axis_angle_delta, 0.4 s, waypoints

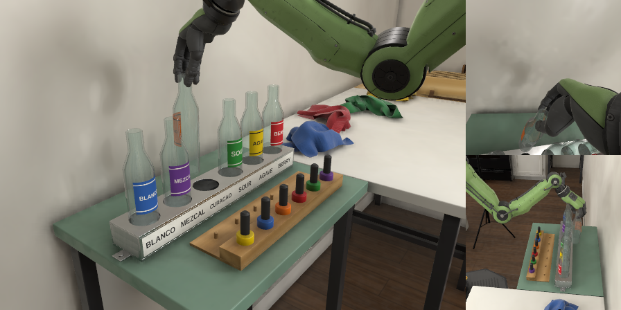R 641 -312 1082, 21 18 -96, 67 -74 1, 18, tips 14 29 124, 22 63 126, 3 62 126, -13 56 122. Base. Camera 330 396 1237, 27 -88 -38, -96 -29 -1

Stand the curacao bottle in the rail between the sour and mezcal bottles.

position: -4.3 2.1 -0.7; rotation: 0.24 0.58 0.78 0.7; gripper: 0.3; thumb: 0.2 2.1 -0.7; index: -0.1 -1.4 -0.5; middle: 0.1 -0.7 -0.3; ring: 0.0 0.1 0.0
base: 0.0 0.0 0.0
